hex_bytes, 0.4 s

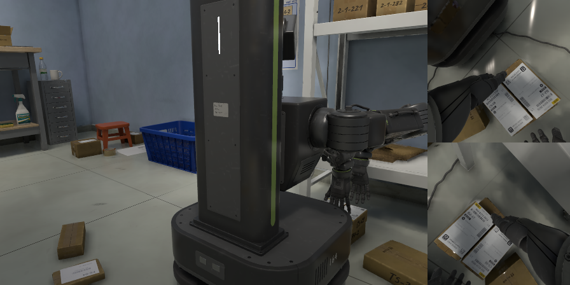R 517 487 1161, -51 68 -53, 47 74 49, 31, tips 58 74 72, 27 113 89, 5 121 93, -18 114 89, -39 96 77. L 474 487 1124, 53 68 51, 49 -73 47, 31, tips 58 -73 73, 27 -113 89, 5 -121 93, -18 -114 89, -39 -96 79. Base. Camera 673, -1 22 97, 100 3 0

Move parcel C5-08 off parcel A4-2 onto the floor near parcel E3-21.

8019118FD80A80A7FD9F880080080080080080080080080D8008008008008008007FC6EE9038008008009C8800800800800800800800800800800800800800800800800800800
